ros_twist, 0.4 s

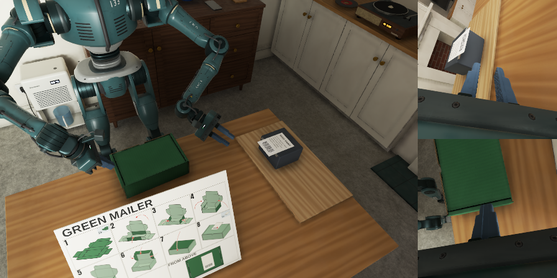R 577 -132 958, 0 51 -86, 100 3 1, 0. L 592 299 893, 73 57 -37, -2 -52 -85, 26. Base. Camera 1191 -116 1688, -59 32 -74, 45 89 4

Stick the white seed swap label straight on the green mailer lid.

right_twist: {linear: {x: 0.000, y: -0.001, z: 0.001}, angular: {x: 0.00, y: 0.00, z: 0.00}}
right_gripper: {position: 0.000}
left_twist: {linear: {x: 0.103, y: 0.117, z: 0.022}, angular: {x: 1.11, y: 0.02, z: 0.26}}
left_gripper: {position: 0.032}
cmd_vel: {linear: {x: 0.000, y: 0.000}, angular: {z: 0.000}}
